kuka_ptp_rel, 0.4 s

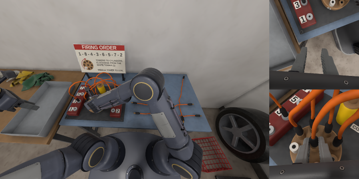R joints -55 61 13 90 -94 29 94, 367 325 128, 50 50 -70, 71 -71 0, 16. L joints -20 -28 -47 95 -29 88 -57, 216 499 312, 18 -8 -98, -43 -90 0, 28. Torso joints 495. Base. Head 3 53. Camera 44 5 701, 60 3 -80, 5 -100 0

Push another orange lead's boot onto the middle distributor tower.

R: PTP_REL {A1 -0.20, A2 0.66, A3 -0.50, A4 0.04, A5 -1.28, A6 -0.37, A7 1.49}
R: GRIP(0.3)
L: PTP_REL {A1 -0.02, A2 0.03, A3 -0.03, A4 -0.07, A5 0.02, A6 0.04, A7 -0.03}
